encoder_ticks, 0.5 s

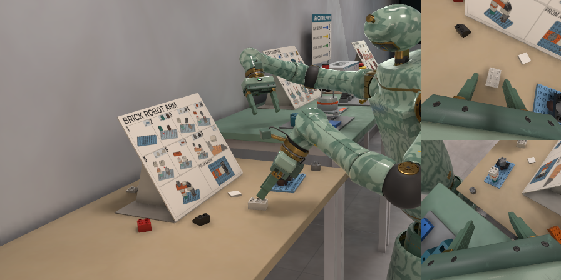R joints 111 62 -72 92 -97 124 -114, 525 -280 941, -19 54 -82, 94 34 0, 77. L joints 78 50 -57 125 -161 101 18, 588 191 814, 56 -15 -82, -26 -97 0, 54. Torso joints 133. Base. Camera 708 1354 1230, 1 -97 -23, -100 0 -5
3311,2750,1226,3091,940,3455,752,77,2936,2621,1398,3466,218,3195,2251,54,133,0,0,2048

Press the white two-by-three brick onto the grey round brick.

3311,2750,1226,3091,940,3455,753,77,2946,2611,1351,3439,231,3140,2271,54,133,0,0,2048
